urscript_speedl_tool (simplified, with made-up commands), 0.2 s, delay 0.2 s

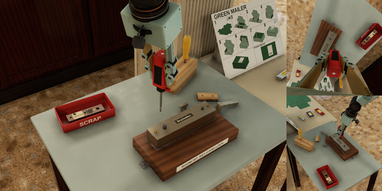R 54 507 728, 16 95 27, -82 -3 58, 41. Base. Camera 778, 0 63 78, 100 0 0

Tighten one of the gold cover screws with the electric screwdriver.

speedl(in_tool([0.081, -0.031, 0.011, 0.00, 0.00, 0.00]), a=5)
rq_move(209)
set_base([0.000, 0.000, 0.00])
